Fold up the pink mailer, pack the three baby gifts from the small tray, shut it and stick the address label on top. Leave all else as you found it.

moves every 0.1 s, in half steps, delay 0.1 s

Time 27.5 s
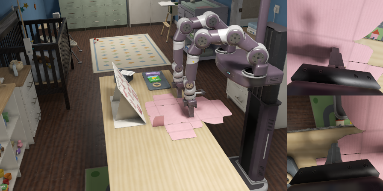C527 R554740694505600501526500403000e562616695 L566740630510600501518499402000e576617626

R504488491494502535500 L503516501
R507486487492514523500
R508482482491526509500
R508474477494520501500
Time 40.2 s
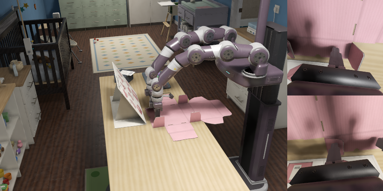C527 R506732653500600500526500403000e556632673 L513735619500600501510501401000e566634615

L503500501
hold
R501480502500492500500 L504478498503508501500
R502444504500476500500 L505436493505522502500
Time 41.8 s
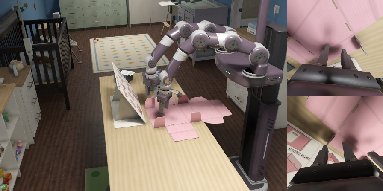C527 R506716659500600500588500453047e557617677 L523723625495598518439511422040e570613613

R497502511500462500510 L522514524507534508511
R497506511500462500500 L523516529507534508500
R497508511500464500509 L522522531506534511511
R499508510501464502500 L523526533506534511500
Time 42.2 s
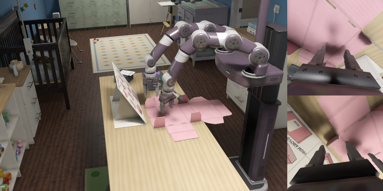C527 R505717661500600500598500481066e556617679 L528725630495597524420510441060e571614614

R498508508501464502509 L524528535506532511511
R496512509500462500500 L523528538507534512500
R498534508500470500500 L523528538507534512512e500516516
R498570505498482501500 L523528538506534511500e497516515
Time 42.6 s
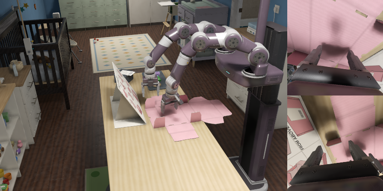C527 R504719663500600500600500510084e556619680 L532731638494595530407505465082e571618617

R501586502 L518528529505526509500
R503578501 L509522513
R502550499501500502503 L503514501501502502500
R503522501 L504512498
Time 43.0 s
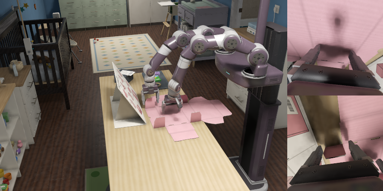C527 R503734664501600500598499518084e554633680 L535737644494594534402500482094e571622620

L502510499
L503512501
R502502499 L503510501
hold
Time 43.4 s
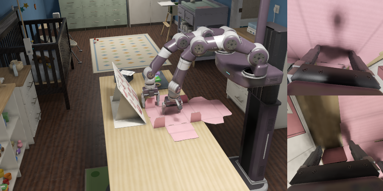C527 R503737664500600500598500518087e554635680 L536739644494594534402500482094e571624620

hold
hold
R503498489500496500500 L503512501
R505496479500492500500 L503514501
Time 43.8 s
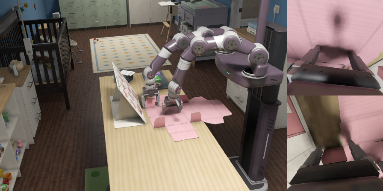C527 R503737664500600500598500518087e554636680 L536739644494594534402500482094e571624620

R506496485
R510492497
R514478501
R518466504
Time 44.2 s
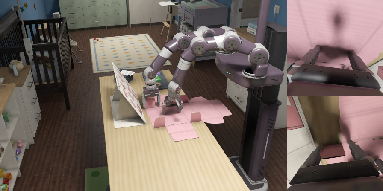C527 R505735661500600500598500522087e554634678 L536739644494594534402500482094e571625620

R526462506
R534464509
R542470509
R549478510
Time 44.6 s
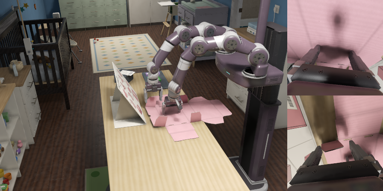C527 R508726662498600499598502522089e556622678 L536739644494594534402500482094e571624620

R553484510
R559490511
R560498510
R559504511
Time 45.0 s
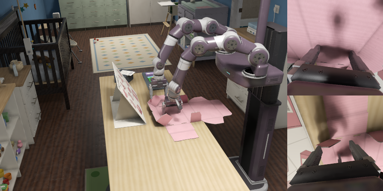C527 R518721663497600499598503522088e560611678 L536739644494594534402500482094e571625620

R553512510
R548516508
R538518507
R525516504
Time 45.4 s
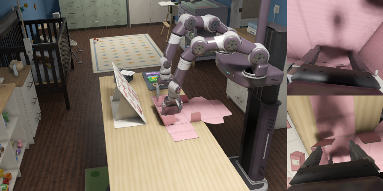C527 R528721665498600500598502521087e563606678 L536739644494594534402500482094e571625620

R515516503
R508510502501500497486
R504490503504500498500
R508468502508500498462
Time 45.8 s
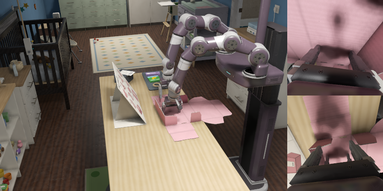C527 R532723665498600500598502521079e563606678 L536739644494594534402500482094e571625620

R535464506512500500500
R564472513515500506467
R583488518516500507500
R591502521514500508489e541470475
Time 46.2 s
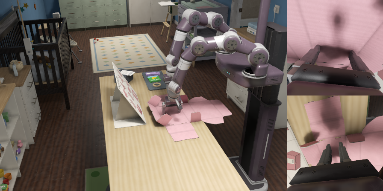C527 R539716667496600508598502521012e569598675 L536739644494594534402500482094e571625620

R594510521510500510500
R594514521504500511500
R593520524500500512500
R587530525499500510500
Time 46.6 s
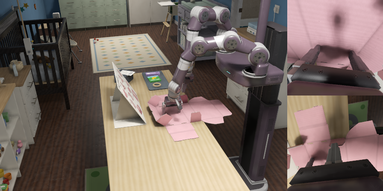C527 R559717671488598515597509522000e582595672 L536739644494594534402500482094e570625620

R555560522499502507500
R521584514498502505500
R502580508
R498562505499500503500e487548498
